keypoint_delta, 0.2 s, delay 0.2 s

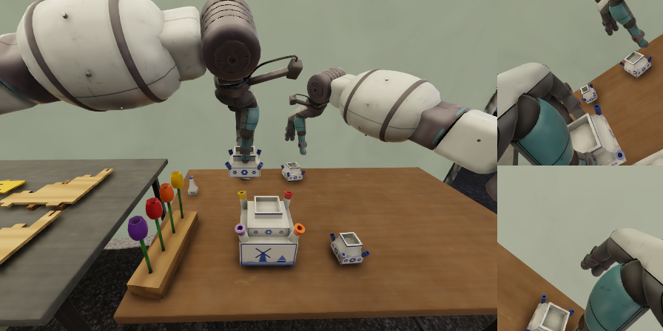R 184 280 711, 0 100 0, -17 0 99, 119, tips 21 -14 152, 30 130 154, 6 130 155. L -7 192 447, 0 100 1, 0 1 -100, 48, tips 22 -24 153, 30 -92 155, 6 -93 154. Head 10 28. Camera 1244, 0 47 88, 100 0 0

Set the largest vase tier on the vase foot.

Rt500500500i500500500m500500500 L550505426500498513500500483t502476495i500517497m500509498 E500500
